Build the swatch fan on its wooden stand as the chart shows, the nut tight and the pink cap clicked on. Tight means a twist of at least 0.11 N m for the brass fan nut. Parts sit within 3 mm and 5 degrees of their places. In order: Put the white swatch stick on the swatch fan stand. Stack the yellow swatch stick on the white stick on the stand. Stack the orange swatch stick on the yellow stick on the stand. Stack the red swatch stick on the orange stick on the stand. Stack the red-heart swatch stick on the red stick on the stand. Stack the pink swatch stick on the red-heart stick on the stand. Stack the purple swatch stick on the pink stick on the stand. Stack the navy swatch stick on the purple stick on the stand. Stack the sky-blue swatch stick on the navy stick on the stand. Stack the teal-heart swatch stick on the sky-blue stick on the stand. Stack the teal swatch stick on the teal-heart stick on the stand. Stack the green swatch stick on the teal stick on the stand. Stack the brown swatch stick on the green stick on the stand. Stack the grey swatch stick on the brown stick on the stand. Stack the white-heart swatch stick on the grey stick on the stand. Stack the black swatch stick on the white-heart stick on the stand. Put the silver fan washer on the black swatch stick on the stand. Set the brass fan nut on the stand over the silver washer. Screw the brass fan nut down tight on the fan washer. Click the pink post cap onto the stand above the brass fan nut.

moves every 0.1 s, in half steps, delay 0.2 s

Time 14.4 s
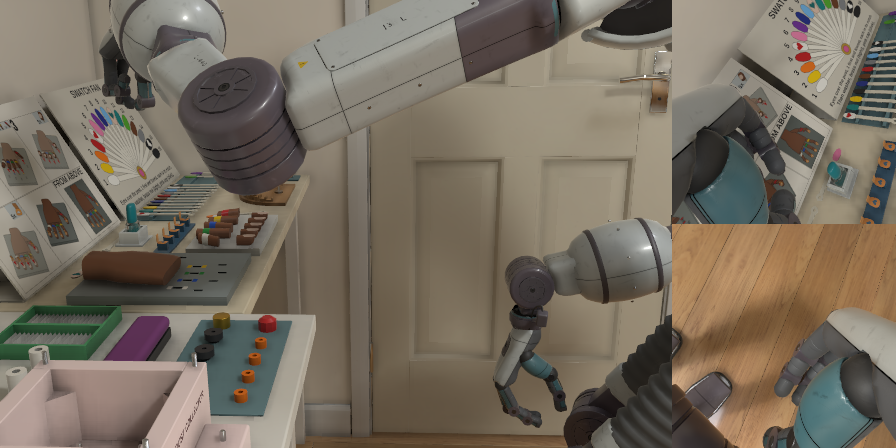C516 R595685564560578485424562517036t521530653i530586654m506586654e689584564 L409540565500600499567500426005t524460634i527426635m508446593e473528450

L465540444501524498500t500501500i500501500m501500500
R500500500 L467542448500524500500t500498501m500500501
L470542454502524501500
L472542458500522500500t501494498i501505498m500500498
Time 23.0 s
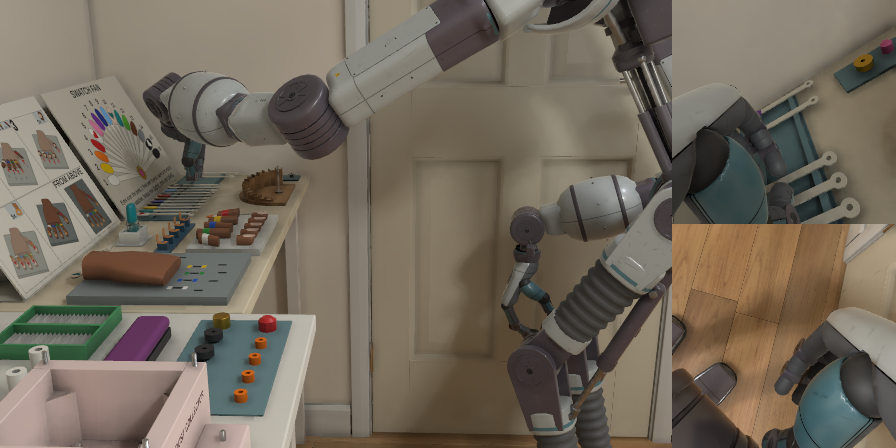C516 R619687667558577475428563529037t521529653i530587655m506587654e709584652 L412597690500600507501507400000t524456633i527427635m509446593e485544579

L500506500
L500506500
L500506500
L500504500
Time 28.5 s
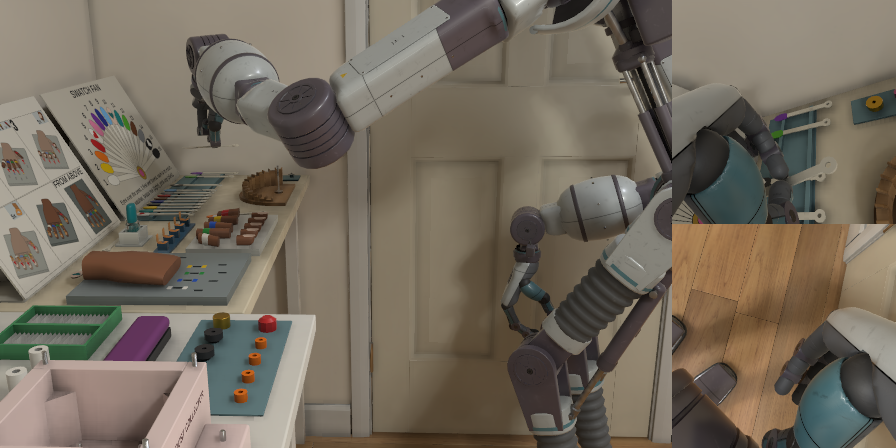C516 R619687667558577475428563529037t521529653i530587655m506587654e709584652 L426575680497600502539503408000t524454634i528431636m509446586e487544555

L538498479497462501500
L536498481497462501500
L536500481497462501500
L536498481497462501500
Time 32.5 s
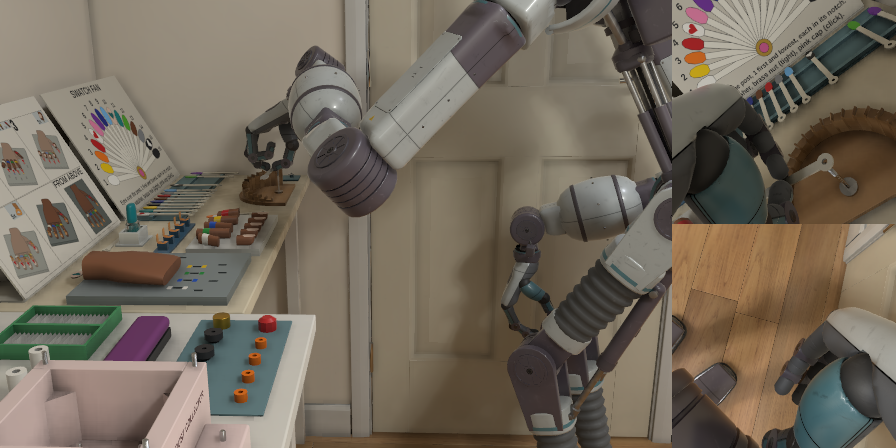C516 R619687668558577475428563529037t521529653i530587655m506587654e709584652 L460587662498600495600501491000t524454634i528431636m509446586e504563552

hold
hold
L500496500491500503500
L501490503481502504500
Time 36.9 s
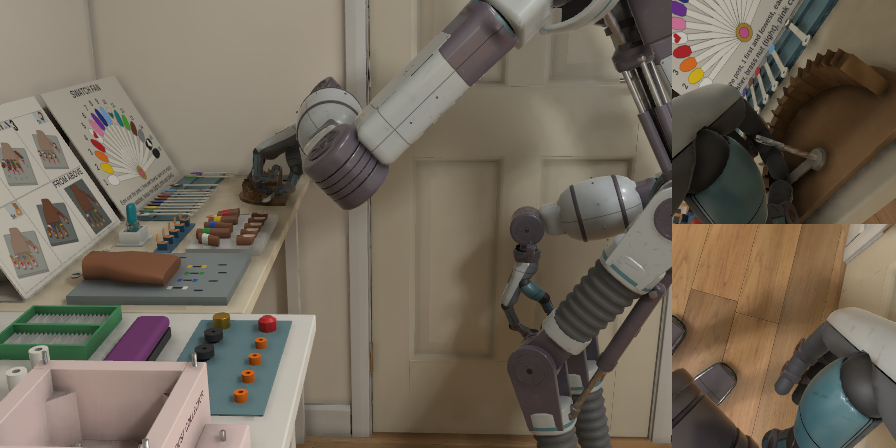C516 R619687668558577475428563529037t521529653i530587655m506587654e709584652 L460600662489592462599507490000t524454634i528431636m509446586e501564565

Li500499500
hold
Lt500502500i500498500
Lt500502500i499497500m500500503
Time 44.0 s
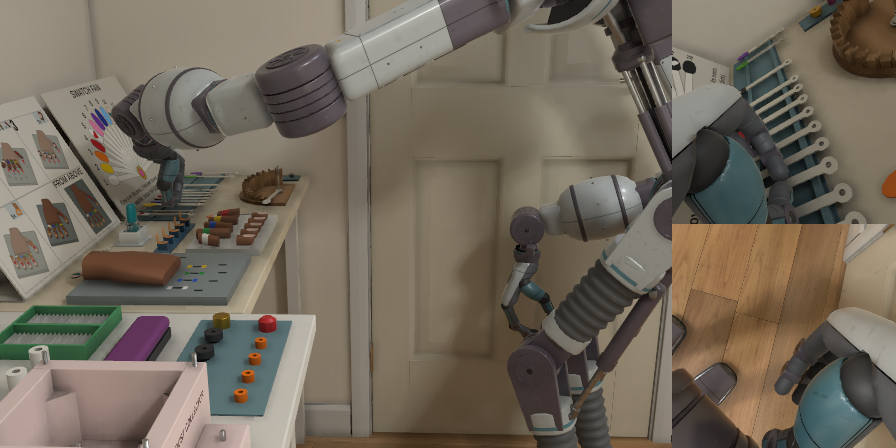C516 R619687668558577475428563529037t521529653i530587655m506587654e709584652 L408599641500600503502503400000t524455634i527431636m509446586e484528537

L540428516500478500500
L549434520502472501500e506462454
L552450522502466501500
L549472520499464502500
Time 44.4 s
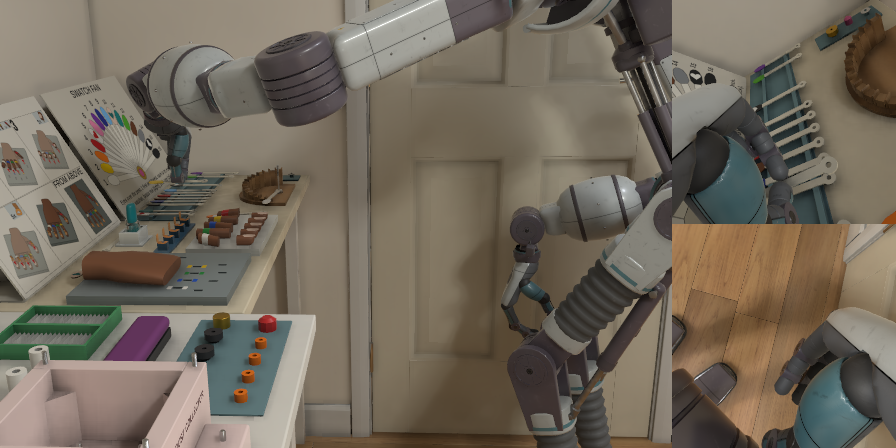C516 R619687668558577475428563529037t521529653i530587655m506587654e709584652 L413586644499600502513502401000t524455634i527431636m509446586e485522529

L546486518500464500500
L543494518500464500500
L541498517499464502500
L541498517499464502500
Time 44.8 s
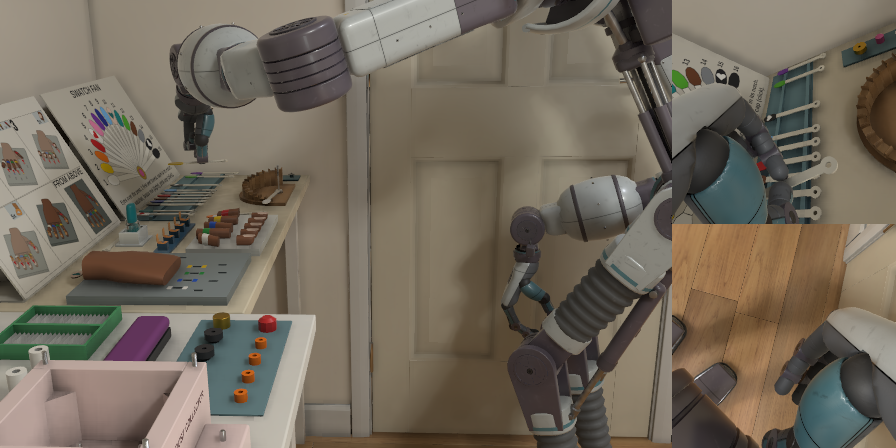C516 R619687668558577475428563529037t521529653i530587655m506587654e709584652 L425578649497600501541502409000t524455634i527431636m509446586e487517522

L541498517499462502500
L541496517499462502500
L541498517499464502500e496516521
L540500519499464502500e494518524
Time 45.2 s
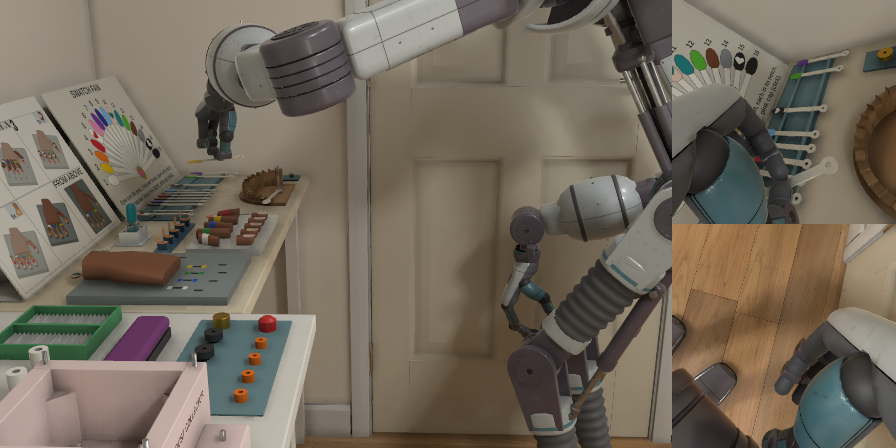C516 R619687668558577475428563529037t521529653i530587655m506587654e709584652 L433577652496600500562502422000t524455634i527431636m509446586e488519522

L540500519497464501500
L541498517497464501500
L541496517497464501500
L540500516497466501500
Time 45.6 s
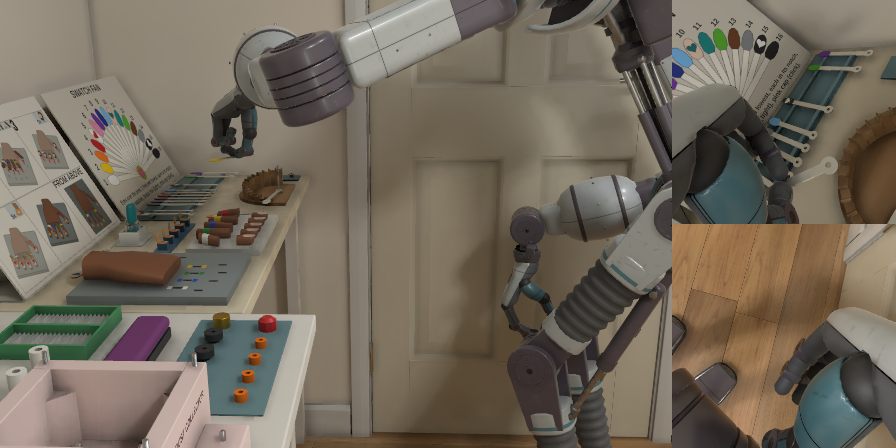C516 R619687667558577475428563529037t521529653i530587655m506587654e709584652 L441577656496600498581502441000t524455634i527431636m509446586e487523526

L538502518497470501500
L538506518496476499500
L538510515497482498500
L532512514
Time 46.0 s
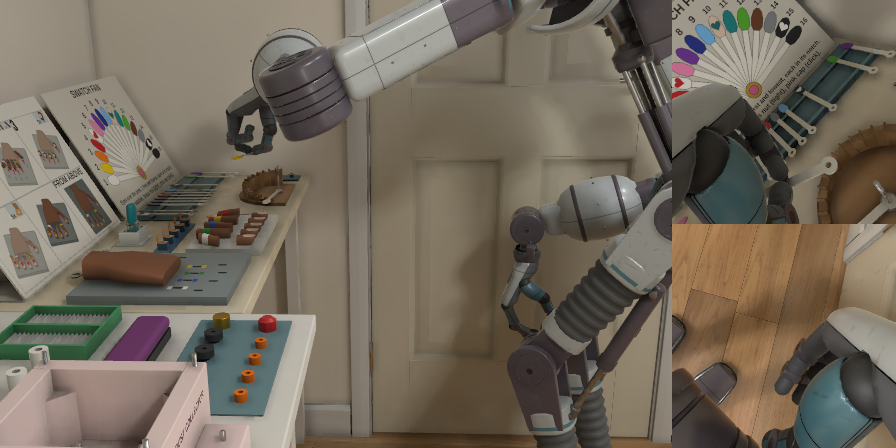C516 R619687668558577475428563529037t521529653i530587655m506587654e709584652 L451576660496600497594503466000t524455634i527431636m509446586e486531537

L524512511
L511508505497500501500
hold
L500500500
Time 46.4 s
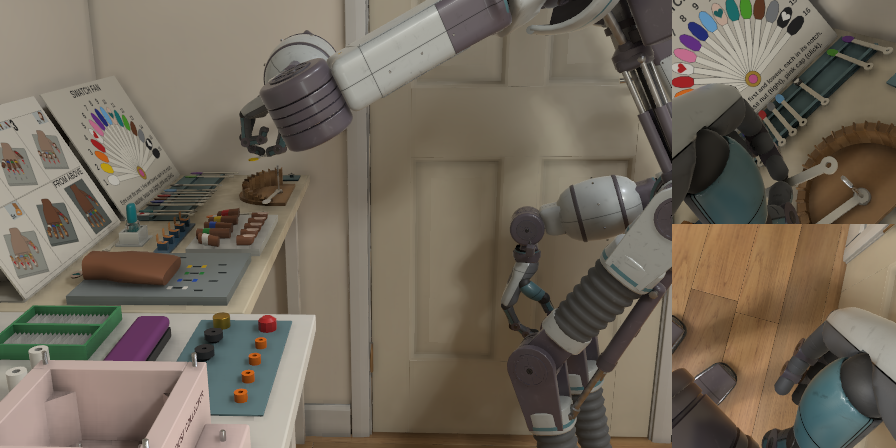C516 R619687668558577475428563529037t521529653i530587655m506587654e709584652 L457578662497600496596502471000t524455634i527431636m509446586e486534540

hold
hold
L502504501494496501500
L503506499492494502500e495500523
L503508502489494502500
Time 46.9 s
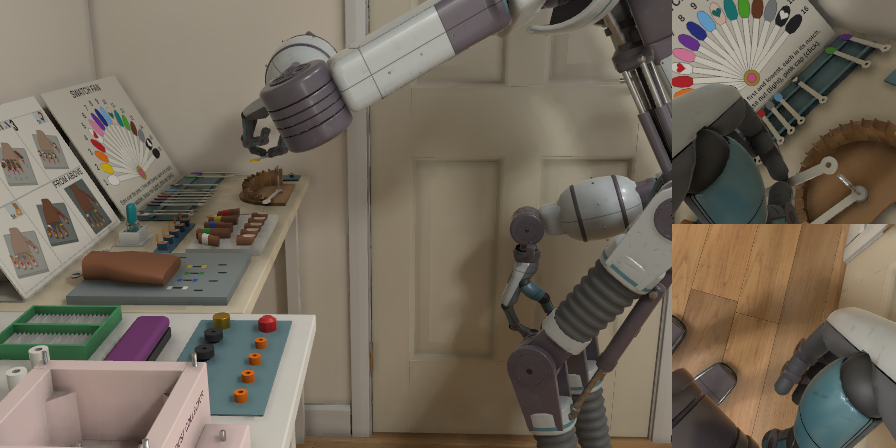C516 R619687668558577475428563529037t521529653i530587655m506587654e709584652 L457579662496600495596502471000t524455634i527431636m509446586e486534541

L502508501491494503500
L502510501494496501500
L500508500
L498512499
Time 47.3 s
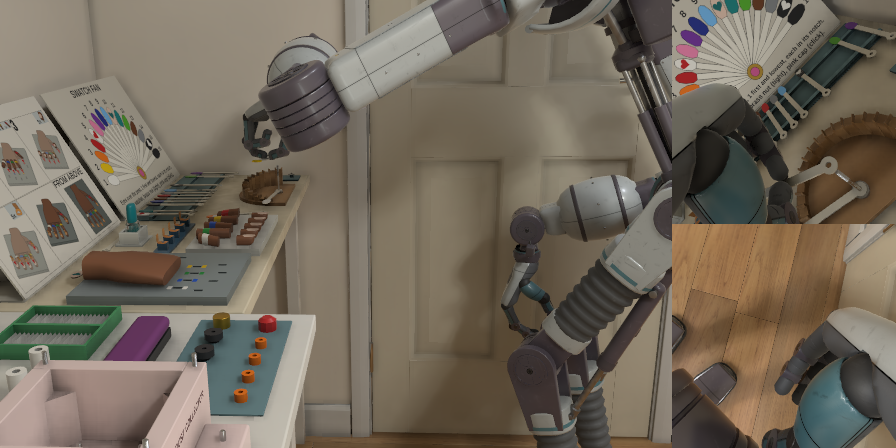C516 R619687668558577475428563529037t521529653i530587655m506587654e709584652 L458580662495599488597502475000t524455634i527431636m509446586e485535546

L500518500
L500516500
L500512500
L500510500
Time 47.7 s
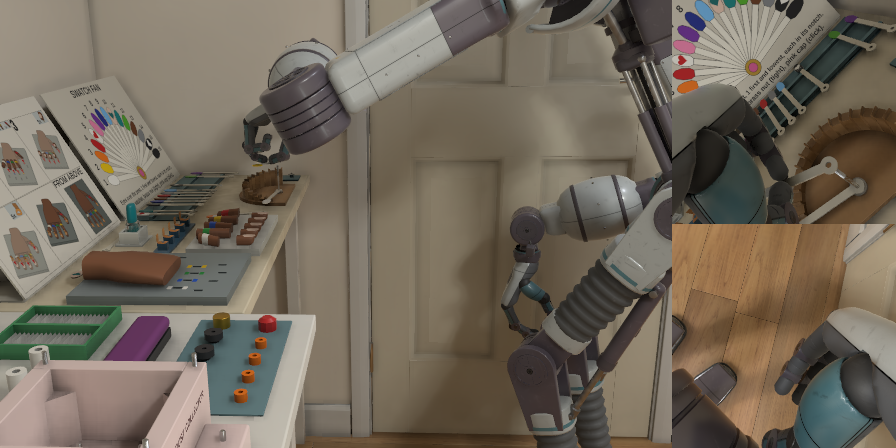C516 R619687667558577475428563529037t521529653i530587655m506587654e709584652 L458583662495599487597502476000t524455634i527431636m509446586e485536546

L500508500
L497504501
L497502501
L498502499
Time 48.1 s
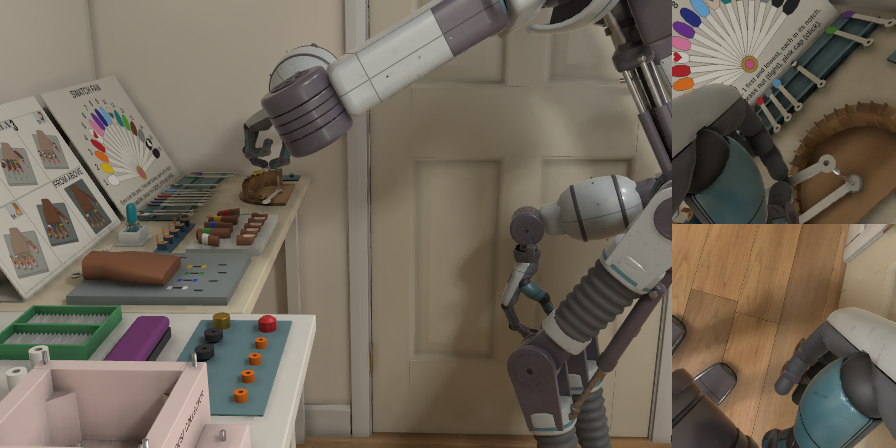C516 R619687668558577475428563529037t521529653i530587655m506587654e709584652 L458585662495599487597502476000t524455634i527431636m509446586e486537546

L501502498
L504502498
L504502501
L501502503
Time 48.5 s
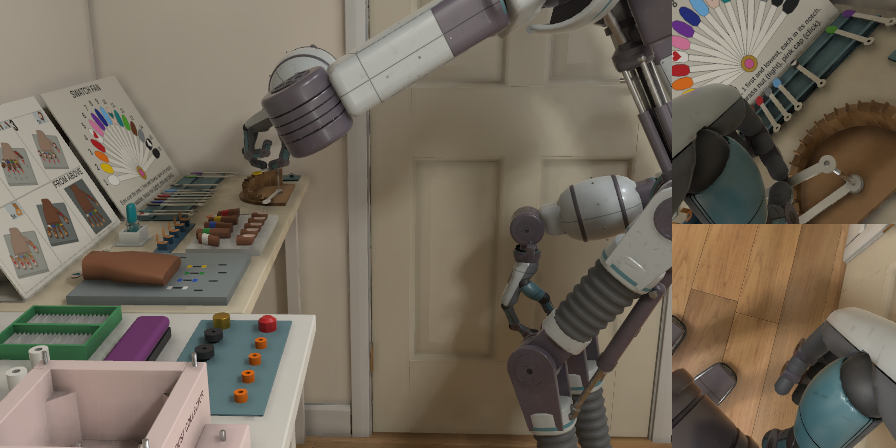C516 R619687668558577475428563529037t521529653i530587655m506587654e709584652 L457586662495599487597502476000t524455634i527431636m509446586e486537546

hold
hold
L497502501
L498504499
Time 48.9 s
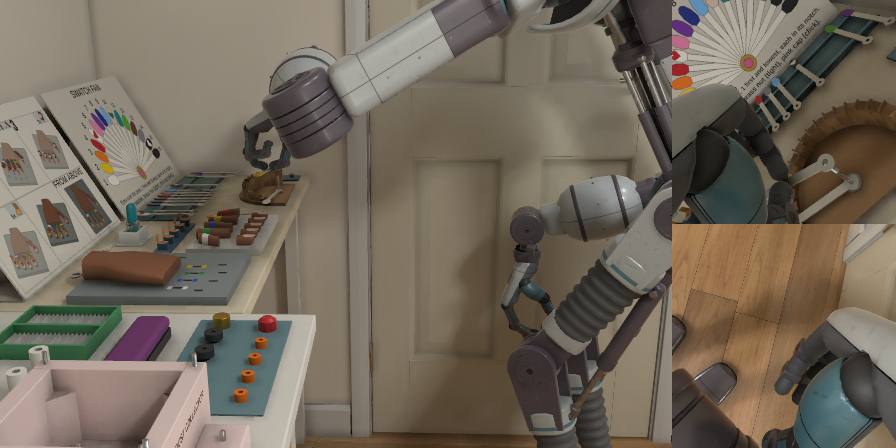C516 R619687667558577475428563529037t521529653i530587655m506587654e709584652 L458586662495599487597502476000t524455634i527431636m509446586e486538546

L500504500
hold
hold
L501502498499500502500
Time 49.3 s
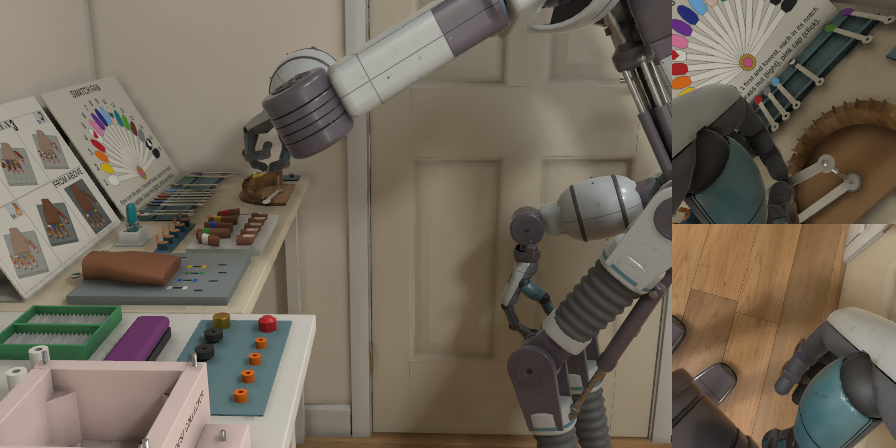C516 R619687668558577475428563529037t521529653i530587655m506587654e709584652 L457587662495599487597502476000t524455634i527431636m509446586e486538546

L502504501494500506500
L503512502487502508500e493500522
L503530502490502508500e497504515
L500542500
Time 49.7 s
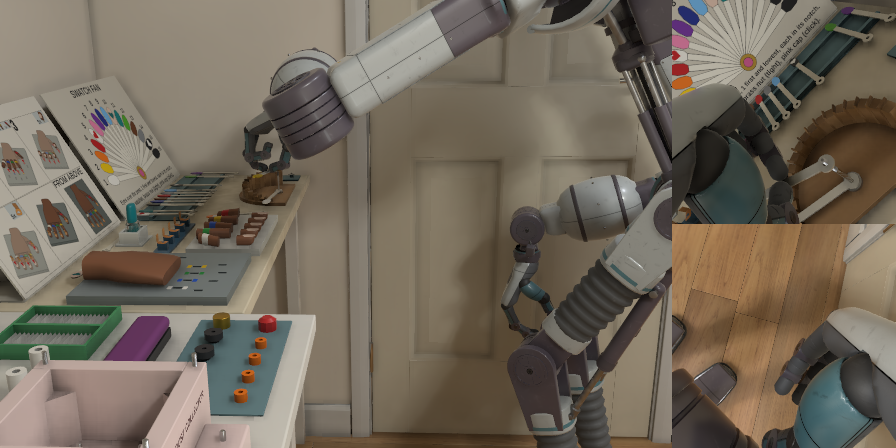C516 R619687667558577475428563529037t521529653i530587655m506587654e709584652 L457587662493599485597503476000t524455634i527431636m509446586e486538547

L500532500
hold
L500500500
hold
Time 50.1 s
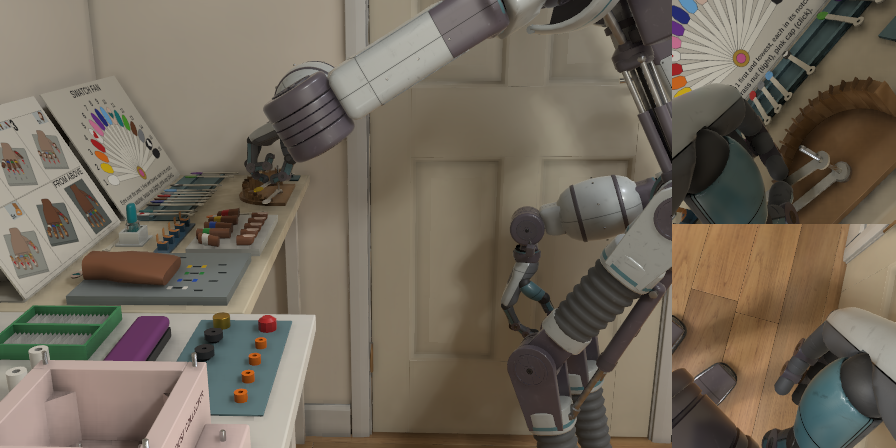C516 R619687668558577475428563529037t521529653i530587655m506587654e709584652 L458594662490598481597505475000t524455634i527431636m509446586e487540549

L500502500497500501500
L501510503487502506500
L501520506479504510500
L501524506484502506500
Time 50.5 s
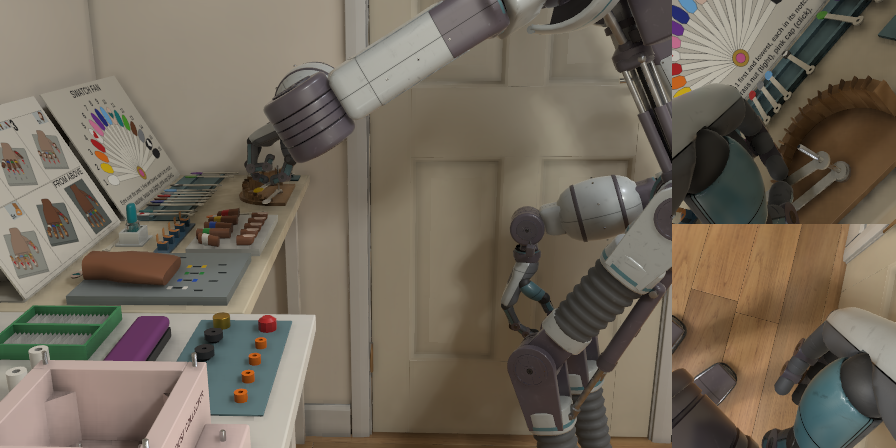C516 R619687668558577475428563529037t521529653i530587655m506587654e709584652 L458594662490598480597505475000t524455634i527431636m509446586e487540549

L502524501
L500516500
L500508500
hold
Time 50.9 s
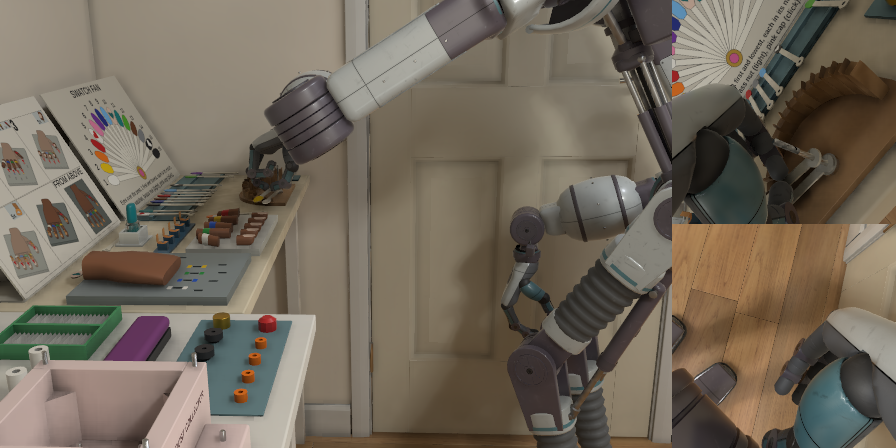C516 R619687668558577475428563529037t521529653i530587655m506587654e709584652 L457599662485594471596507473000t524455634i527431636m509446586e486542555

hold
Li500501499
Lt500499500i500501500
Lt500501500i500499500
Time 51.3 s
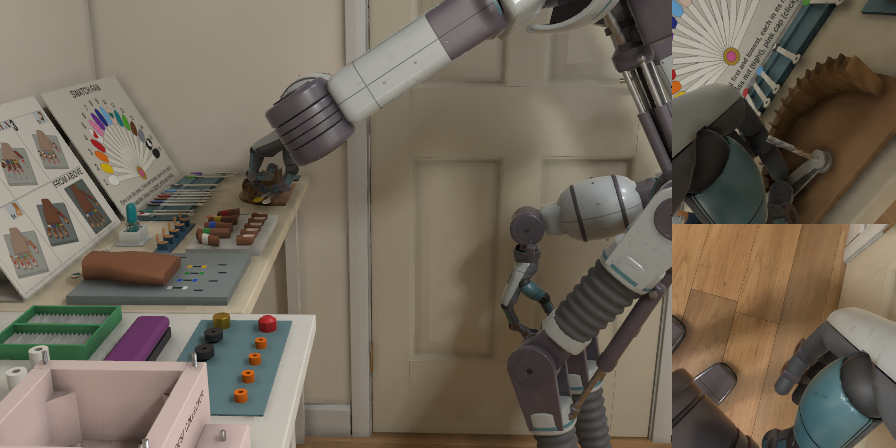C516 R619687668558577475428563529037t521529653i530587655m506587654e709584652 L457600662485594471596507473000t524455634i527431636m509446586e487543555

hold
Lt500502500i500499500
Lt500503500i499496500m500500503
Lt500501500m500500505
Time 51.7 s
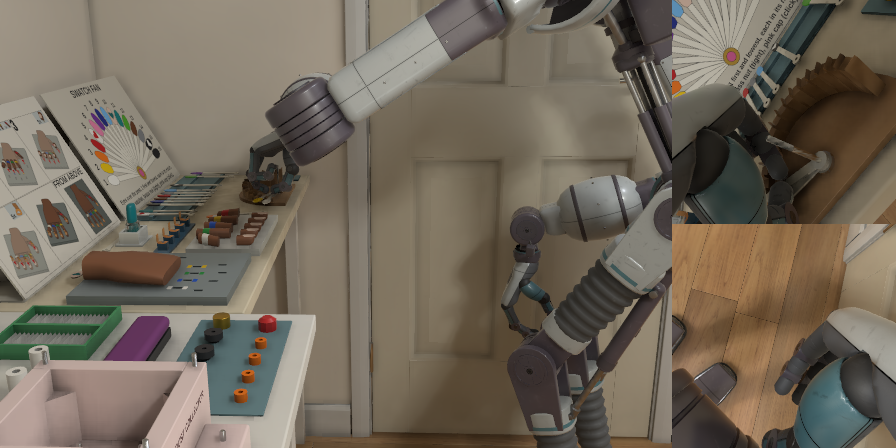C516 R619687668558577475428563529037t521529653i530587655m506587654e709584652 L457600662485594471596507473000t524455634i527430636m509446586e487543555

Lm500500503
L500498500m500500503
L500486500i500500499m500500503
L500470500
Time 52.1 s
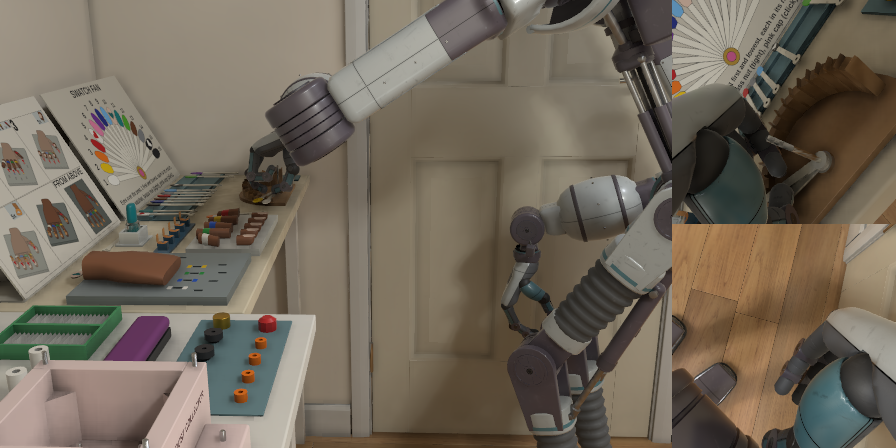C516 R619687668558577475428563529037t521529653i530587655m506587654e709584652 L457600662485594471596507473000t524457634i527426636m509446590e487543555

L501452498500502500500e488478497
L499440497e486470493
L494428491504508501500e488464475
L490428482507518500500e489458450
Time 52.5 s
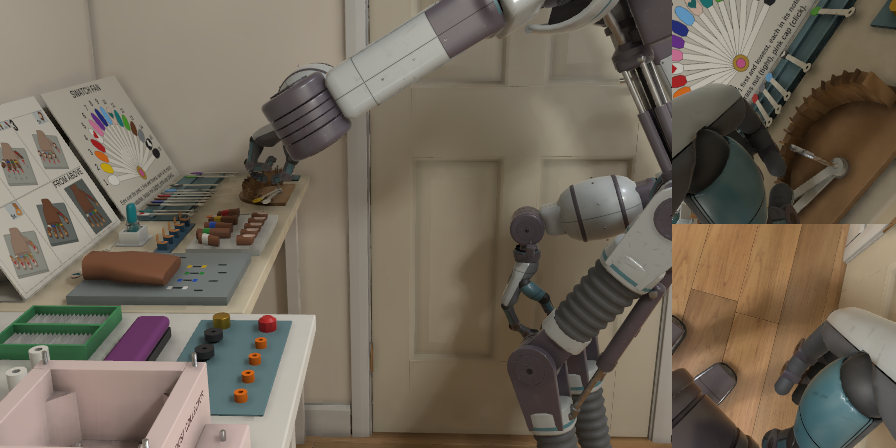C516 R619687668558577475428563529037t521529653i530587655m506587654e709584652 L457590662485595471596507472000t524457634i527427635m509446593e485538554

L486452470509526497500
L482476465512530496500
L481492464513534494500
L481498466514536493500
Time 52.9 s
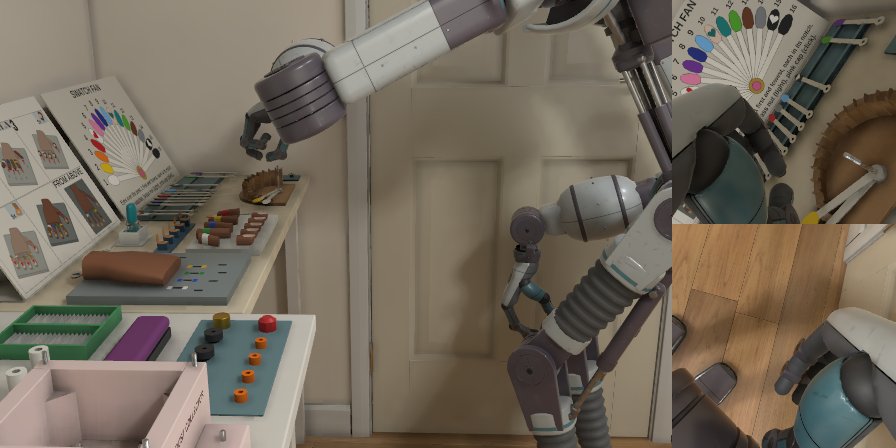C516 R619687668558577475428563529037t521529653i530587655m506587654e709584652 L455579658482596479591508459000t524457634i527427635m509446593e484532545

L480502465514534493500
L481502464514534493500
L480500465515536491500
L480502465514536490500
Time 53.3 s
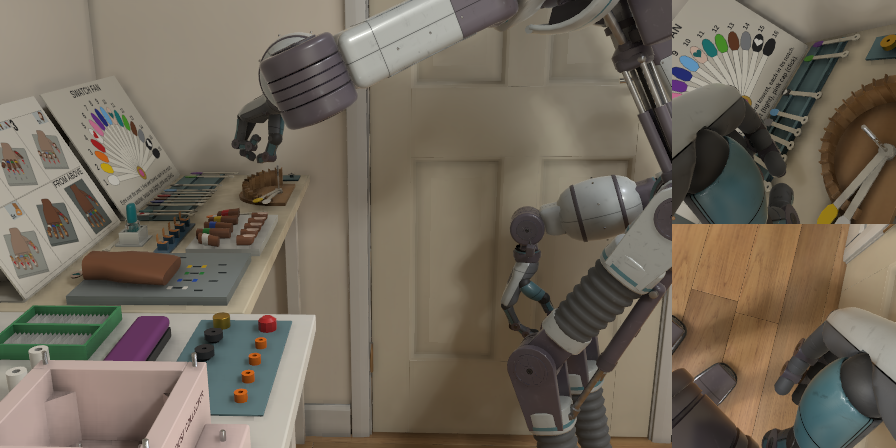C516 R619687668558577475428563529037t521529653i530587655m506587654e709584652 L451579651482598492578509438000t524457634i527427635m509446593e488523525

L478506464514534490500
L476514463512532489500
L476534463511528490500e516466465
L476554463510524492500e512476474
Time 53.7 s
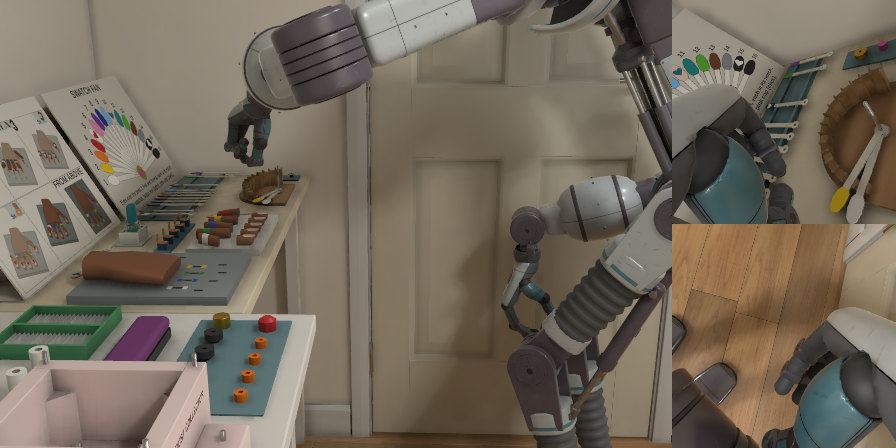C516 R619687668558577475428563529037t521529653i530587655m506587654e709584652 L447580644488599504560511421000t524457634i527427635m509446593e493513510

L481564471506514494500
L487562480
L492548487
L494534491
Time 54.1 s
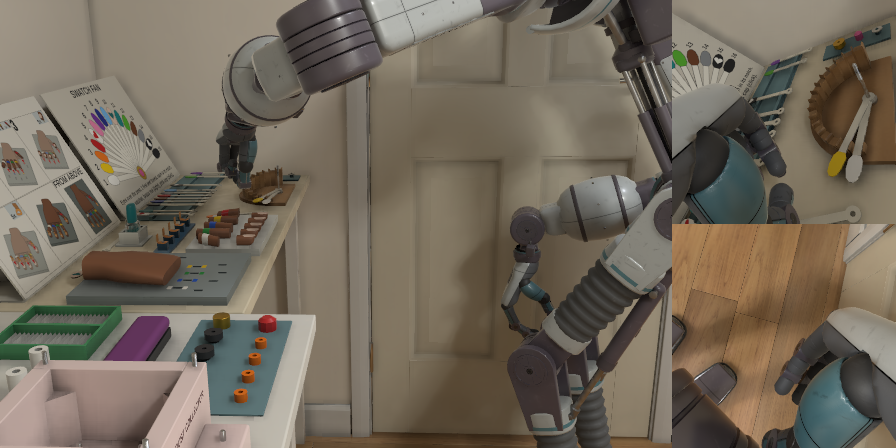C516 R619687667558577475428563529037t521529653i530587655m506587654e709584652 L443591638494599511549512414000t524457634i527427635m509446593e496509505

L498518496
hold
L500500500
hold
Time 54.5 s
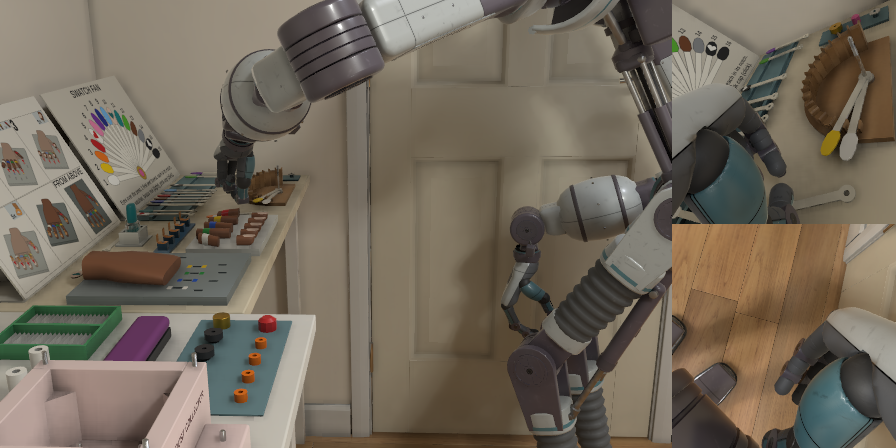C516 R619687668558577475428563529037t521529653i530587655m506587654e709584652 L442597636494599511549512414000t524457634i527427635m509446593e496511505

L502502501
L505504503
L508510505
L510516507
L508522505
L506522502
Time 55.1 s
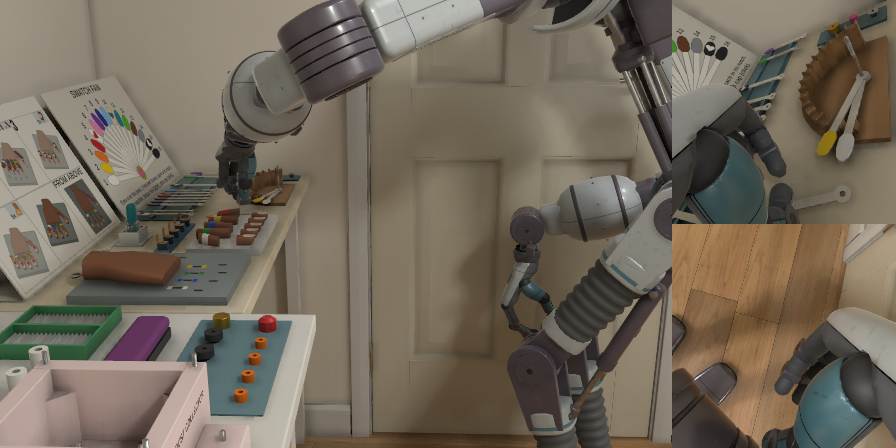C516 R619687668558577475428563529037t521529653i530587655m506587654e709584652 L443598637494599511549512414000t524457634i527427635m509446593e496512505

L503520499
L502514501
L501510503
hold
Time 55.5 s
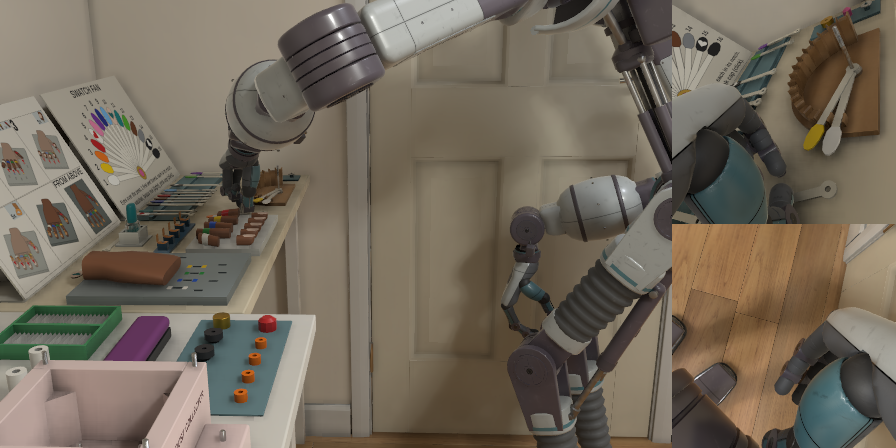C516 R619687668558577475428563529037t521529653i530587655m506587654e709584652 L445602637494599511549512414000t524457634i527427635m509446593e496514506

hold
hold
L502502516
L503502528
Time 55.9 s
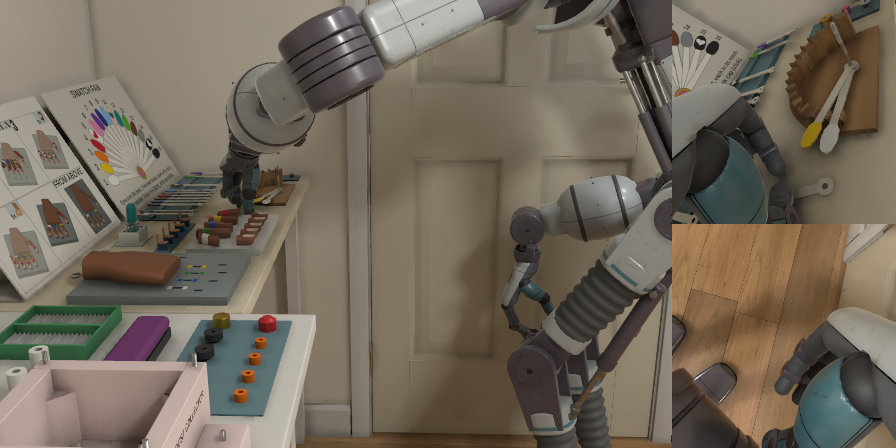C516 R619687668558577475428563529037t521529653i530587655m506587654e709584652 L445603638494599511549512414000t524456633i527427635m509446593e496515507

L502502523
Lt501501500
hold
hold
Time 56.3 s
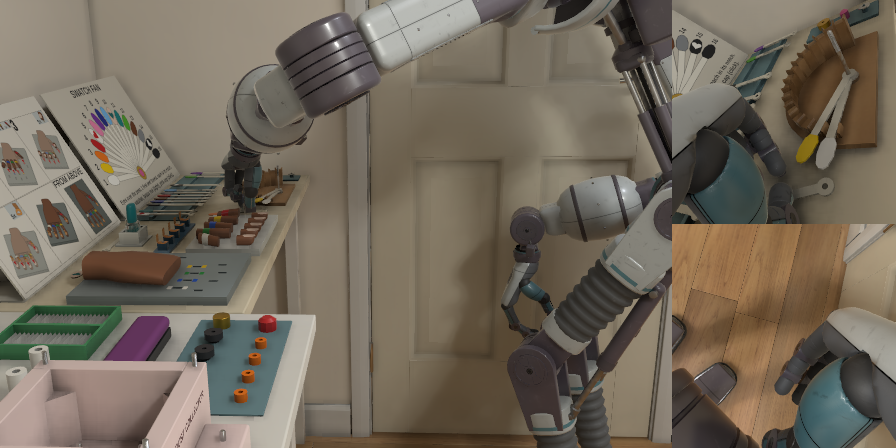C516 R619687668558577475428563529037t521529653i530587655m506587654e709584652 L445603642494599511549512414000t524456633i527427635m509446593e495517509

L498490499498502499500t500503500i500499500
L498480496498506499500
L497480493497512498500t500501500
L498490489493516496500
